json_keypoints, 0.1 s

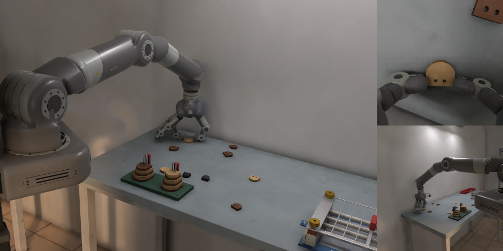R 727 349 7, 0 0 -100, -80 60 0, 33, tips 0 -29 158, 30 124 157, 0 27 161, -30 124 157. Base. Camera -145 -922 638, 53 77 -35, 83 -55 5
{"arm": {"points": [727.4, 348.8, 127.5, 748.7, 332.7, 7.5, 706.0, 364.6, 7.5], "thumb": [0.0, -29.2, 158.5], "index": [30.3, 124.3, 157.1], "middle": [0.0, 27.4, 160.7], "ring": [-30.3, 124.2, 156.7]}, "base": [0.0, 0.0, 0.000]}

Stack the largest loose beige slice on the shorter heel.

{"arm": {"points": [727.0, 348.5, 126.6, 742.2, 336.9, 6.6, 711.8, 359.7, 6.6], "thumb": [0.0, -28.9, 157.1], "index": [30.3, 123.9, 157.7], "middle": [0.0, 25.5, 158.8], "ring": [-30.3, 123.8, 157.6]}}
